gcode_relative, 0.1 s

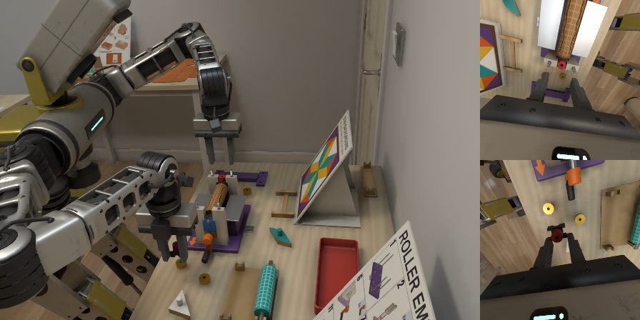R 316 -238 884, -1 0 -100, 99 -14 0, 29. L 398 38 955, 0 0 -100, -99 14 0, 41. Base. Camera 534 -863 1456, -9 87 -49, 100 5 -8

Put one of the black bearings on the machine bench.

T1 G91 G1 X0.7 Y-0.8 Z-9.8 A0.0 B0.0 C0.0 S0.7
